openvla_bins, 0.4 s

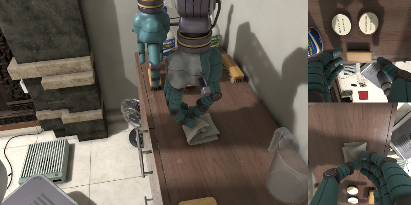R 117 27 784, 8 73 68, -98 16 -7, 4, tips 0 -16 230, 37 14 233, 0 16 234, -37 14 233. L -4 -133 975, 3 74 67, 10 67 -74, 131, tips 0 81 232, 37 -78 235, 0 -78 235, -37 -78 234. Camera 631, -4 -74 -67

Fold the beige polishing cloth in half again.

126 121 121 129 133 123 0 128 129 128 128 127 128 128 128 128 128 128 128 128 128 128 128 128 128 166 128 128 128 128 128 128 128 128 128 128 128 128
